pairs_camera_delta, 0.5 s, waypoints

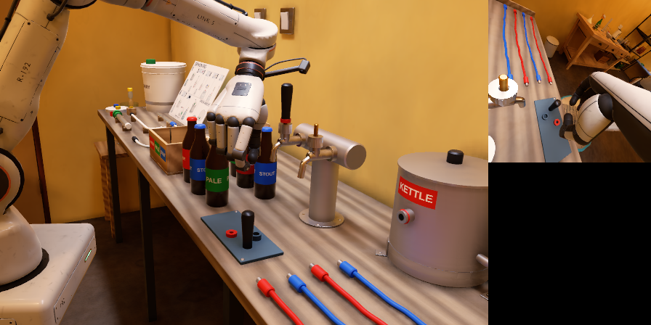R 8 12 930, 0 95 32, -31 30 -90, 11, tips 25 44 153, 25 92 155, 9 61 103, -14 57 92, -31 55 83. Base. Camera 467, 1 -95 -31

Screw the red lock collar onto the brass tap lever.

position x=-40 y=+109 z=+31 rotation rx=+0.0 ry=+5.4 rz=+2.6 grip=+1 thumb thumb_x=+0 thumb_y=-2 thumb_z=+1 index index_x=+0 index_y=-1 index_z=+1 middle middle_x=+0 middle_y=+1 middle_z=+1 ring ring_x=+0 ring_y=+0 ring_z=+1 little little_x=+1 little_y=+0 little_z=+1 | base forward=+0 left=+0 turn_left=+0.0
